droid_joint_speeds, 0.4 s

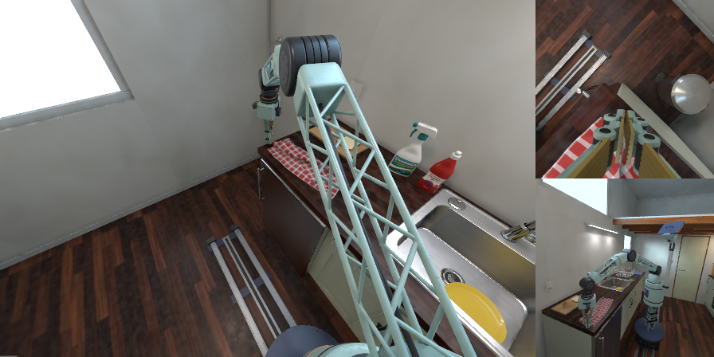R joints -30 65 54 0 60 -57, 929 527 207, 0 0 -100, 100 -4 0, 2. Torso joints 220. Base. Head 19 48. Camera 54 235 907, 63 21 -75, 32 -95 0

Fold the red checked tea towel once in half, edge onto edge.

[-0.03, -0.03, 0.03, 0.00, 0.00, -0.02, 1.00, 0.000, 0.000, 0.000, 0.000, 0.00, 0.00]
